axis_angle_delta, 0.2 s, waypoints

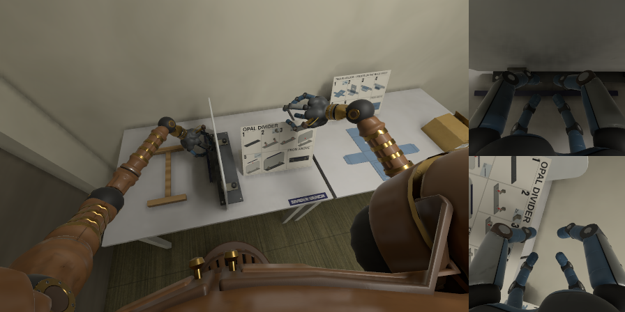R 665 -401 352, 71 41 -57, 71 -41 58, 65, tips 0 -42 179, 42 0 178, 0 42 179, -42 0 179. L 742 31 74, 0 -57 -82, -70 -58 41, 46, tips 0 32 179, 33 0 179, 0 -33 179, -33 0 179. Base. Head -11 56. Camera 106 -16 923, 54 -10 -84, -19 -98 0

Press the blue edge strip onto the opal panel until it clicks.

right position: 0.0 0.0 0.0; gripper: 6.5; thumb: 0.0 0.0 0.0; index: 0.0 0.0 0.0; middle: 0.0 0.0 0.0; ring: 0.0 0.0 0.0
left position: 0.0 -0.8 -1.9; rotation: 0.42 -0.70 0.57 0.1; gripper: 4.5; thumb: 0.0 0.0 0.0; index: -0.1 0.1 0.0; middle: 0.0 0.0 0.0; ring: 0.0 0.0 0.0
base: 0.0 0.0 0.0
